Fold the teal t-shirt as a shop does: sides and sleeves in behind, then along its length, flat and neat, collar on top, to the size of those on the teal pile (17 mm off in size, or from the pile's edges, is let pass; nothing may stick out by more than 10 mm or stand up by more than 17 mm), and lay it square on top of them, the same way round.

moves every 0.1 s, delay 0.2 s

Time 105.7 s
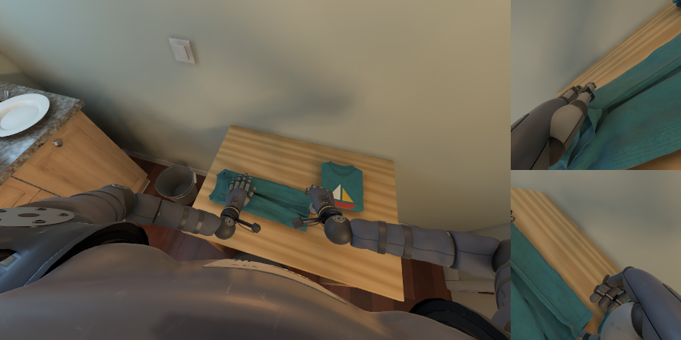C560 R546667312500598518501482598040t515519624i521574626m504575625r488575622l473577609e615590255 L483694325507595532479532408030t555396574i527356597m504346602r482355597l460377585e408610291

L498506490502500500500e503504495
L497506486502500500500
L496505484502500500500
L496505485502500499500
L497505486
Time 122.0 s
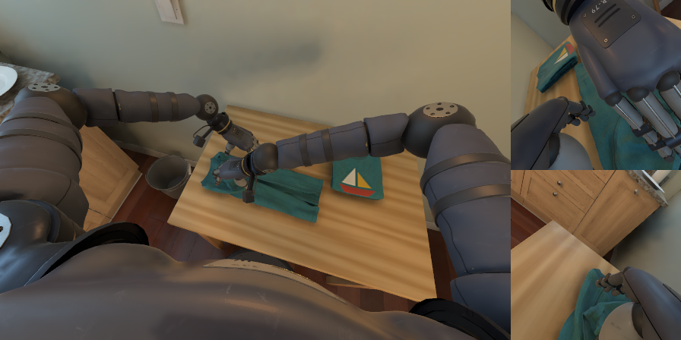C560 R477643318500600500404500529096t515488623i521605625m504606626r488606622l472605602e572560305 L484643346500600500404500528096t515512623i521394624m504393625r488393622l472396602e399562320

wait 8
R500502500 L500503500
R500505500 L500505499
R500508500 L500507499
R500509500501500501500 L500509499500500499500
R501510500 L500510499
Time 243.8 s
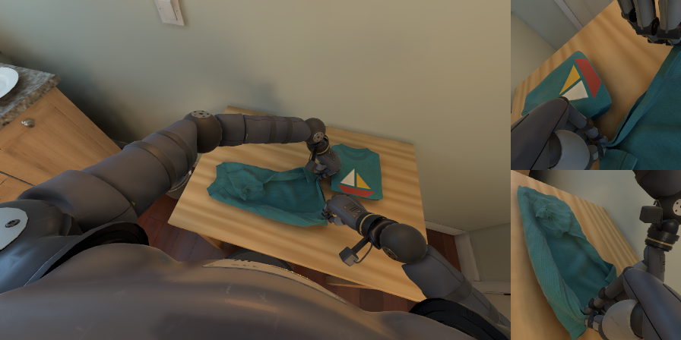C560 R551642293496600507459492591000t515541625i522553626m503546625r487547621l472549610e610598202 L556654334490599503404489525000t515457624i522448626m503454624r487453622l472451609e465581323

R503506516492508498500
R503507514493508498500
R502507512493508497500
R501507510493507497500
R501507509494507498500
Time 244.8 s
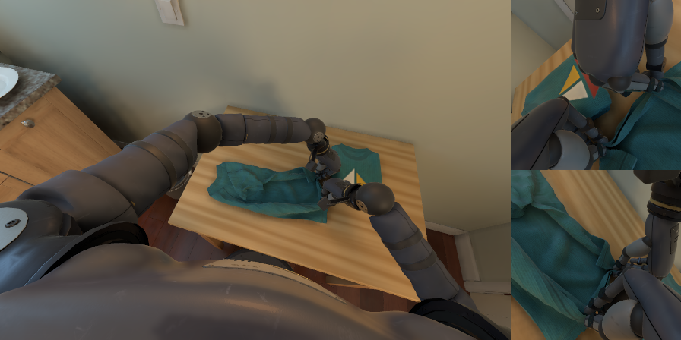C560 R554649305502598481486519597000t516541625i522553627m503546625r487547621l472549610e598614224 L556654334490599503404489525000t515457624i522448626m503454624r487453622l472451609e465581322

R500506503496504499500
R500505502497504500500
hold
hold
hold
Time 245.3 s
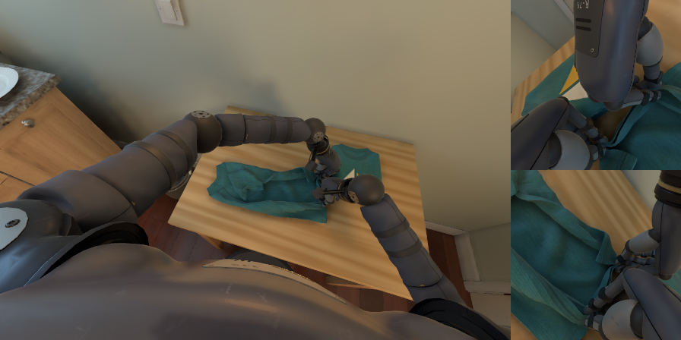C560 R554652307501596473494527596000t516541625i522553627m503546625r487547621l472549610e594616228 L556654334490599503404489525000t515457624i522448626m503454624r487453622l472451609e465581322

R501500501t505538479i497477489m501493495r500502501l500503500 Lt505466480i496523488m502507495r500499500l500498501
R501501502t502516492i498494496m500507499r499513502l498512501 Lt502484492i498507497m501496499r500492500l498493501
R501500503t500488499i499513499m500522502r499524502l499523501 Lt500507500i499491500m500485501r499484500l499483501
R500500502501500500500t500476500i500519499m501525501r499521500l500523500 L501500500t500516501i499490499m500484501r500483500l501483500
R500499502t500473501i500520499m502517500r502510499l502514499 Lt500519502i499486499m501483501
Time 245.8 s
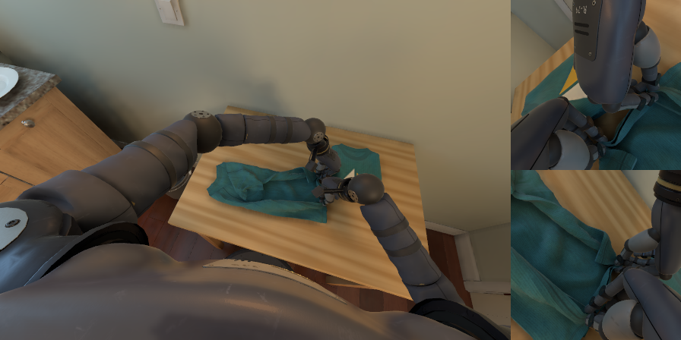C560 R555653307501596473494527596000t515542624i521556626m502551624r487555623l471557610e594616228 L556654334490599503404489525000t515457623i522446626m503451624r487448622l471446610e465581322

R500499501501500500500t500486500i500511499m502510499r501507499l502507498 Lt500512501i499490499m501491500r501494500l501495499
R500499501501500500500t500497500i500503500m501504500r501504499l501503499 L500499499t500504500i500496500
R500500500502500500500i500499500 Lm500501500r500499500
R500499500502499500500 L500499500t500499500m500501500
R500498499503497500500 L500498500500500499500
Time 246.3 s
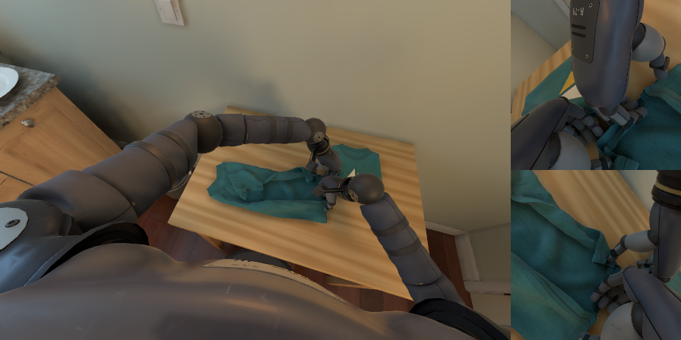C560 R555652308501597475494525597042t515518624i521575625m504574625r487574622l473577609e594616229 L556654334490599503404489525026t515474624i521432625m504433625r488433622l472431609e465581322

R500494499504494501500 L499493500500499498500
R500490498505492501500 L499489500499499498500
R500486497506491501500 L499486501499499498500
R500485497505491501500 L499484500499498497500
R501485497505491501500 L499482500
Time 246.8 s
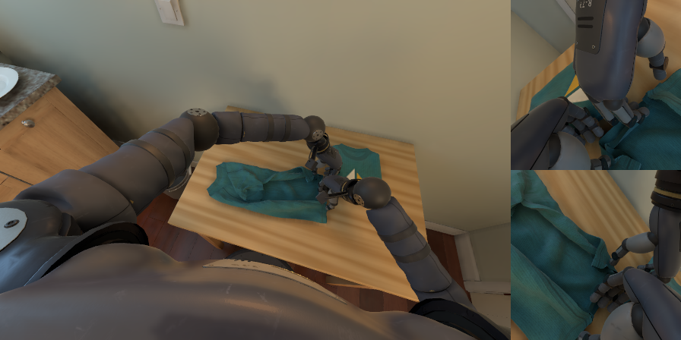C560 R555649308502598482485518597041t515519624i521574625m504574625r488575621l473577609e597615226 L556650334492600502403492524025t515473624i521433625m504434625r488433622l472431609e463580323

R500487497505492501500 L498484501499499498500
R500492498503495501500 L499490500
hold
hold
hold
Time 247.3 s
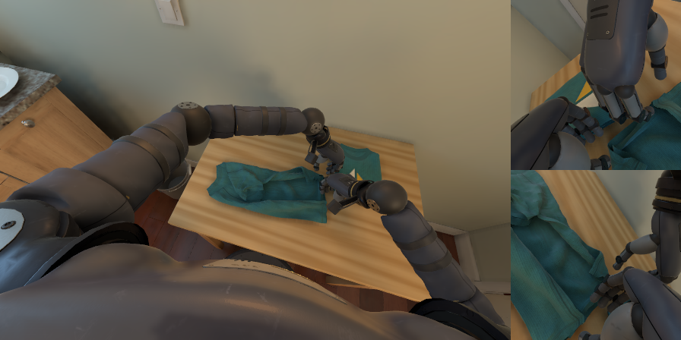C560 R555643307502600490472510596041t515519624i521574625m504574625r488575621l473577609e602610223 L555643334496600501403496522025t515473624i521433625m504434625r488433622l472431609e459578326

R500498498502496501500 L498495500500497499500t500509500i500492500m500491500r500492500l500491500
R500496497503492501500 L496491500500494499500t500517500i500483500m500483500r500484500l500483500
R500495496503490501500 L493488500500492499500t500523500i500477500m500481501r500478500l500482500
R500496496502489502500 L491488500500491499500t500525500i500475500m500477501r500479501l501482496
R500496495502489502500 L488489501500490499500t500520499i500480499m500478500r500483499l501486495
R500496495503489501500 L484489501500490499500t500513499r500488499l500488495
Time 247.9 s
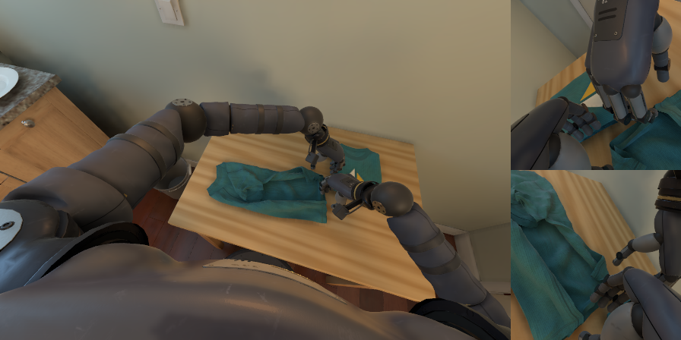C560 R555642306502600494463507593041t515519624i521574625m504574625r488575621l473577609e606608221 L554640334497600500401497515057t515489625i521416626m504418625r487417622l472414610e455576327

R499497495503489501500 L481489500500491499500r500491499
R499497494502489502500 L480489500500491500500r500495500
R500497494502489502500 L479491501500490500500l500498499
R501498495502490502500 L477491501500490499500
R500499495502490502500 L476493500500491499500
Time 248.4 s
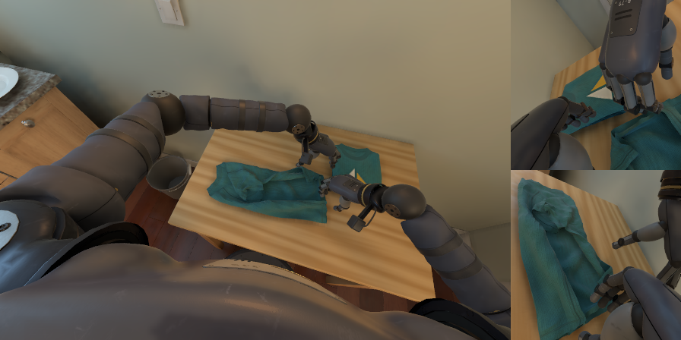C560 R555640304500600498444501583041t515519624i521574625m504574625r488575621l473577609e612602219 L545634334498600500400498497096t515511623i521396625m504396626r487395622l472399604e444573329

R499498495502489501500 L476494500500491500500
R500499495502489501500 L476496500500491500500e476497498
R501499496502490502500 L475497500500490500500e475497497
R500500497502490502500 L476498500500489500500
R500500497501491501500 L476500499499487500500
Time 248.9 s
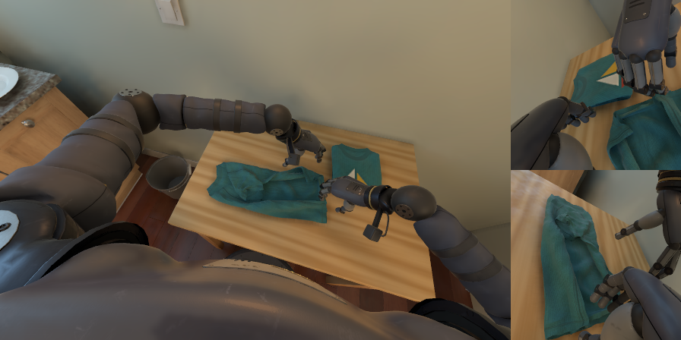C560 R555639301497600502429497570041t515519624i521574625m504574625r488575621l473577609e617596218 L533630335500600501402500479096t515511623i521396625m504396626r487395622l472397603e430572329

R500500497501491501500 L475500499500486500500
R500500497500492501500 L473500499500486500500
R500501498500492501500 L472500499500485500500
R500501498500492501500 L471502499500485500500
R500500498501491501500 L470502499500485500500
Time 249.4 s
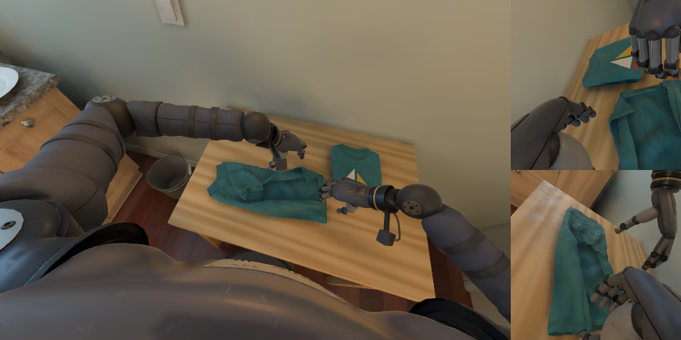C560 R555639300494600504418493557041t515519624i521574625m504574625r488575621l473577609e619592218 L519630334500600500410500456096t515511623i521396625m504396626r487395622l472397603e417574325

R500501497500492501500 L469502498500486501500
R500501497500492500500 L468502498500486501500e477499488
R500501498501492500500 L467502498500485500500
R500502499501491501500 L466504497499485500500
R500502498500491501500 L465504497499485500500
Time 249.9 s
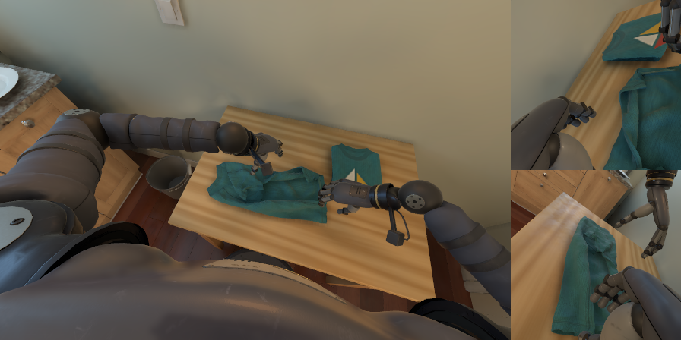C560 R555639298492600503410492544041t515519624i521574625m504574625r488575621l473577609e620591220 L503631334500600501425500433096t515511623i521396625m504396626r487395622l472397603e403576318

R500502498500492501500 L464505498500485501500
R500502499500492501500 L463506497500485501500
R500503499500492501500 L462507497500486500500
R501503499500492501500 L464507497500487500500e477492481
R500502499 L477504498500492500500
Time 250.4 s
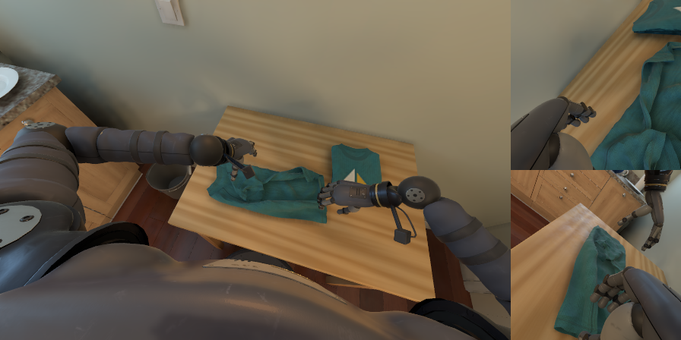C560 R554641298490599503405490529041t515519624i521574625m504574625r488575621l473577609e620592223 L484633332500600500447500415096t515511623i521396625m504396626r487395622l472397603e390576308

L492501499500497501500
hold
hold
hold
hold
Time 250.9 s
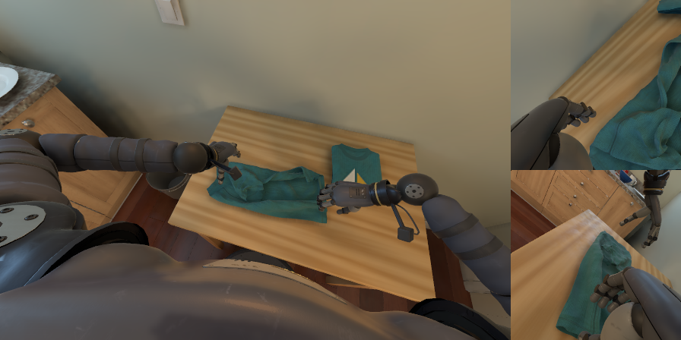C560 R555641297489599502403489522041t515519624i521574625m504574625r488575621l473577609e619593224 L474635331500600500458500409096t515511623i521396625m504396626r487395622l472397603e383573303

R500502500 L498503500500499500500
R500504500500500499500 L496506501500497499500
R500506500 L494509501500496499500
R500507500 L492509500501496500500
R500509500500500499500 L492511500501495500500
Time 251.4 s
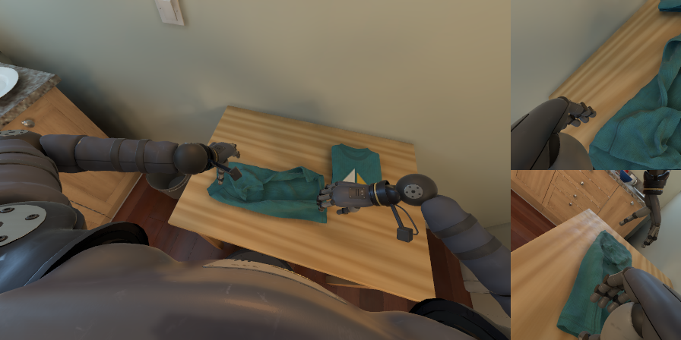C560 R555642297490599502403489522041t515519624i521574625m504574625r488575621l473577609e619593224 L473636331500600500460500408096t515511623i521396625m504396626r487395622l472397603e383574302

R500510499 L492513500501494500500
R500510499 L493514500501494500500
R500510500500500499500 L494514500501494500500
R500510500 L496515500501494500500
R500511500 L497515500501495500500
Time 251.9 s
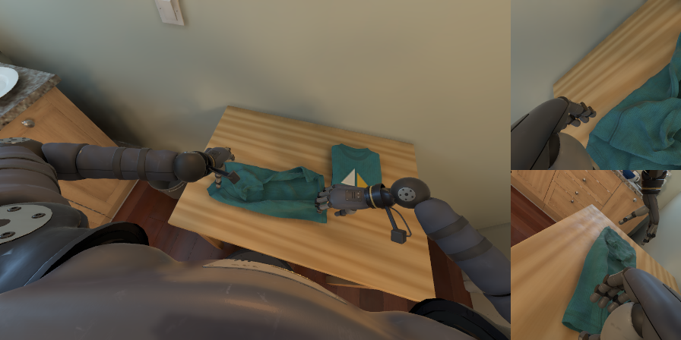C560 R555647297491600502403491522041t515519624i521574625m504574625r488575621l473577609e618595224 L469642332500600502469502405096t515511623i521396625m504396626r487395622l472397603e382576299

R500511500500500499500 L498515500500497500500
R500510500 L498514500500498500500
R500508500 L498513499
R501507500 L499512500500499500500
R501506500499500499500 L500510500
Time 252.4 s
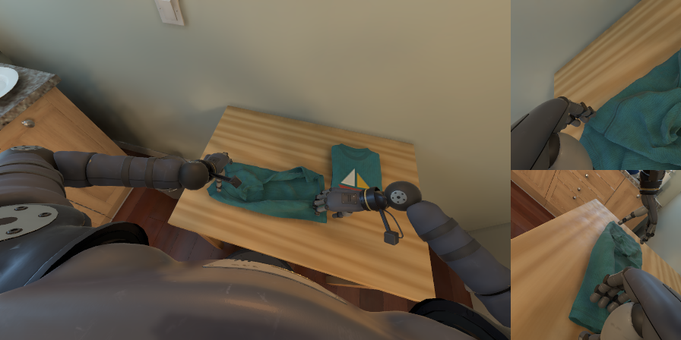C560 R555652297492600502403492522041t515519624i521574625m504574625r488575621l473577609e616597224 L467650332500600502476502403096t515511623i521396625m504396626r487395622l472397603e383581298

R500505499 L500508500500499500500
R499503500 L500505500
hold
Rt500501500
hold
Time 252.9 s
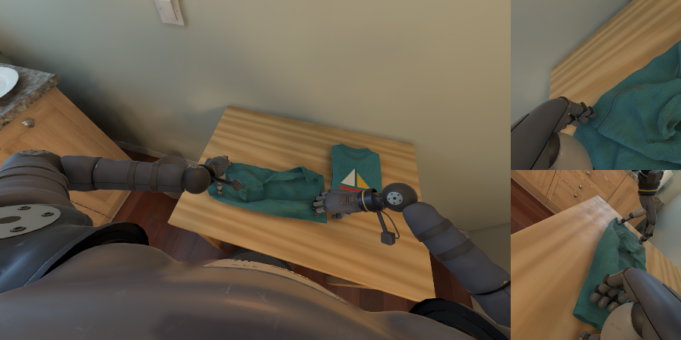C560 R555655297493600501403493522041t515519624i521574625m504574625r488575621l473577609e616598224 L467655332500600503478503402096t514511623i521396625m504396625r487395622l472397603e384583297

R500501500m499500500
R500498500
R500495500 Lt501499501
R501493502501500501500
R501493504 Lt502499500
R502496508m501500500
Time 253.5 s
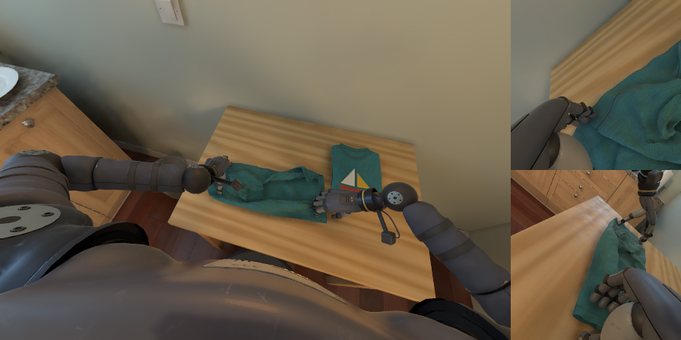C560 R555654297493600501403493522040t515519624i521574625m503574625r488575621l473577609e616597224 L467655332500600502478502402096t514511623i521396625m504396625r487395622l472397603e384583297

R503499510
R502503508
R501505505 Lt501499500m500500499
R501507502 Lt501498500
R501507501
